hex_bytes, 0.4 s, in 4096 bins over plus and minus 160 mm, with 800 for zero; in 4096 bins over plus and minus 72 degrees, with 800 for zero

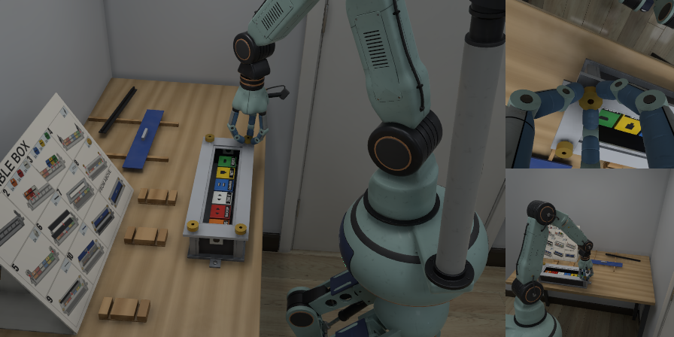R 30 724 1115, 0 100 0, -18 0 -98, 18, tips 0 -15 146, 15 7 146, -16 10 146. Base. Camera 1620, 3 59 80, 100 -6 0

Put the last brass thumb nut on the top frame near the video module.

8098168017FC7F7D96FB980080E7F97E27F87EB80A7F67F2800800800
